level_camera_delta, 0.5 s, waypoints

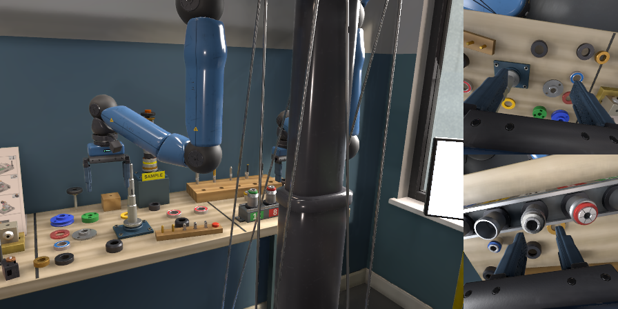R 211 417 1356, 0 100 0, -88 0 -48, 44. L -355 345 1019, 0 100 0, -90 0 -43, 94. Base. Camera 548, 0 24 97, 100 -2 0

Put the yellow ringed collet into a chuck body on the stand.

R389532576500500500500 L500500501 B500500500
